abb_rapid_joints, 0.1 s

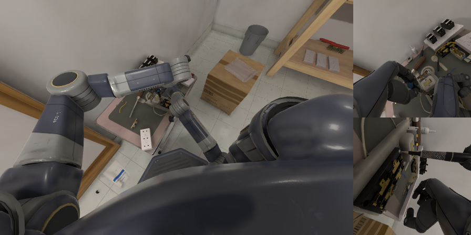R joints 74 -2 -95 104 -38 -52 -26, 513 -174 523, 47 -66 -59, 82 58 0, 13, tips 18 27 106, 18 67 108, 7 44 74, -10 40 66, -21 39 59. L joints -9 81 -89 78 48 -112 122, 474 -53 612, 4 3 -100, -77 -64 -5, 5, tips 15 -37 124, 24 -55 125, 6 -59 125, -10 -43 56, -22 -42 51. Torso joints 243. Camera 92 -20 1083, 42 -14 -90, -31 -95 0
T_ROB_R: MoveAbsJ [74.4,-1.7,-95.0,104.2,-38.2,-52.1,-25.8], vmax, fine, tool0;
T_ROB_R: g_MoveTo 13.2;
T_ROB_R: Set_thumb [17.6,27.1,106.1];
T_ROB_R: Set_index [17.9,66.9,107.6];
T_ROB_R: Set_middle [6.6,43.8,73.8];
T_ROB_R: Set_ring [-10.2,40.1,66.1];
T_ROB_R: Set_little [-21.1,38.9,59.3];
T_ROB_L: MoveAbsJ [-9.4,81.2,-89.4,78.3,48.1,-111.7,121.7], vmax, fine, tool0;
T_ROB_L: g_MoveTo 4.9;
T_ROB_L: Set_thumb [15.3,-36.9,124.0];
T_ROB_L: Set_index [23.6,-55.2,125.1];
T_ROB_L: Set_middle [5.8,-58.5,125.4];
T_ROB_L: Set_ring [-10.3,-43.3,56.0];
T_ROB_L: Set_little [-22.0,-41.8,50.8];
Set_torso [243.2];

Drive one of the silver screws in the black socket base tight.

T_ROB_R: MoveAbsJ [74.8,-2.1,-95.0,104.3,-38.2,-52.0,-26.3], vmax, fine, tool0;
T_ROB_R: g_MoveTo 13.3;
T_ROB_R: Set_thumb [17.5,27.2,106.1];
T_ROB_R: Set_ring [-10.2,40.6,65.8];
T_ROB_R: Set_little [-21.3,39.3,59.0];
T_ROB_L: MoveAbsJ [-9.5,82.4,-91.3,78.2,50.1,-110.5,122.6], vmax, fine, tool0;
T_ROB_L: g_MoveTo 0.0;
T_ROB_L: Set_thumb [16.4,-47.3,120.9];
T_ROB_L: Set_index [22.6,-51.1,124.0];
T_ROB_L: Set_middle [5.7,-50.5,121.4];
T_ROB_L: Set_ring [-10.7,-42.8,55.5];
T_ROB_L: Set_little [-21.3,-41.0,51.4];
